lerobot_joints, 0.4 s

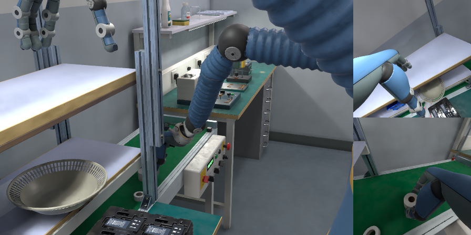R joints 101 -7 -26 80 -29 28 92, 869 -378 779, 29 37 -88, 79 -62 0, 33, tips 26 33 197, 27 115 200, 11 69 112, -18 65 98. L joints 137 26 69 81 101 75 -128, 747 137 1396, 0 0 -100, -100 0 0, 154, tips 26 17 196, 37 -167 198, 7 -168 200, -22 -169 194. Torso joints 303. Camera 222 790 1509, 37 -86 -35, -92 -39 -2
{"right_j1.pos": 100.7, "right_j2.pos": -7.2, "right_j3.pos": -26.0, "right_j4.pos": 80.3, "right_j5.pos": -28.6, "right_j6.pos": 28.0, "right_j7.pos": 92.3, "right_grip.pos": 21, "right_thumb_x.pos": 26.5, "right_thumb_y.pos": 33.5, "right_thumb_z.pos": 197.4, "right_index_x.pos": 26.8, "right_index_y.pos": 114.6, "right_index_z.pos": 199.5, "right_middle_x.pos": 11.0, "right_middle_y.pos": 69.3, "right_middle_z.pos": 111.7, "right_ring_x.pos": -18.4, "right_ring_y.pos": 64.8, "right_ring_z.pos": 98.4, "left_j1.pos": 137.1, "left_j2.pos": 26.2, "left_j3.pos": 68.9, "left_j4.pos": 81.2, "left_j5.pos": 101.5, "left_j6.pos": 75.0, "left_j7.pos": -128.1, "left_grip.pos": 100, "left_thumb_x.pos": 26.5, "left_thumb_y.pos": 17.3, "left_thumb_z.pos": 196.4, "left_index_x.pos": 37.1, "left_index_y.pos": -167.1, "left_index_z.pos": 198.5, "left_middle_x.pos": 7.0, "left_middle_y.pos": -167.7, "left_middle_z.pos": 199.6, "left_ring_x.pos": -22.1, "left_ring_y.pos": -168.6, "left_ring_z.pos": 193.7, "t1.pos": 303.2}

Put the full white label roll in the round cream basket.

{"right_j1.pos": 103.4, "right_j2.pos": -7.2, "right_j3.pos": -25.5, "right_j4.pos": 82.7, "right_j5.pos": -29.9, "right_j6.pos": 28.0, "right_j7.pos": 92.3, "right_grip.pos": 12, "right_thumb_x.pos": 27.5, "right_thumb_y.pos": 45.4, "right_thumb_z.pos": 196.3, "right_index_x.pos": 28.8, "right_index_y.pos": 102.5, "right_index_z.pos": 197.7, "right_middle_x.pos": 11.0, "right_middle_y.pos": 69.3, "right_middle_z.pos": 104.4, "right_ring_x.pos": -18.4, "right_ring_y.pos": 66.2, "right_ring_z.pos": 92.6, "left_j1.pos": 137.1, "left_j2.pos": 26.2, "left_j3.pos": 68.9, "left_j4.pos": 81.3, "left_j5.pos": 101.5, "left_j6.pos": 75.0, "left_j7.pos": -128.1, "left_grip.pos": 100, "left_thumb_x.pos": 26.4, "left_thumb_y.pos": 17.3, "left_thumb_z.pos": 196.4, "left_index_x.pos": 37.1, "left_index_y.pos": -167.1, "left_index_z.pos": 198.5, "left_middle_x.pos": 7.0, "left_middle_y.pos": -167.7, "left_middle_z.pos": 199.6, "left_ring_x.pos": -22.1, "left_ring_y.pos": -168.6, "left_ring_z.pos": 193.7, "t1.pos": 303.2}
